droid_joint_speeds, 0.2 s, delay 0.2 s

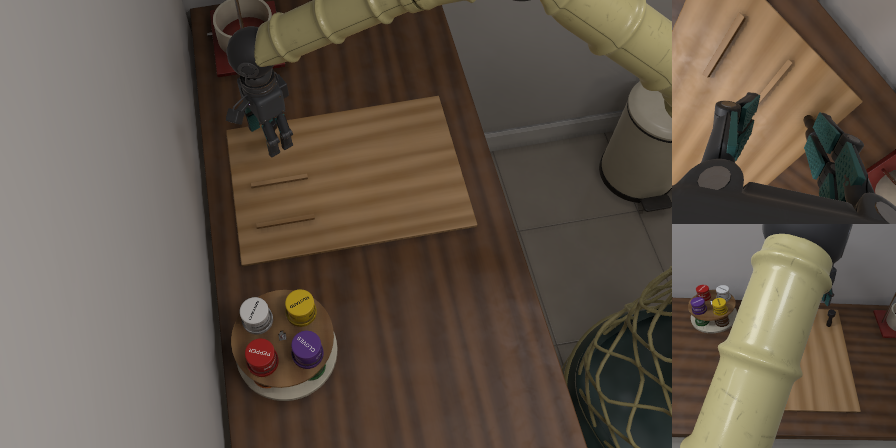R joints 136 27 -20 72 -5 -58 -40, 777 -691 133, -1 1 -100, 16 -99 -1, 66. Torso joints 599. Base. Camera 974 215 1341, -16 -47 -87, -91 41 -5

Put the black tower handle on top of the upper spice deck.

[-0.07, 0.17, 0.07, -0.16, -0.12, -0.08, -0.41, 0.41, 0.000, 0.000, 0.000, 0.00]
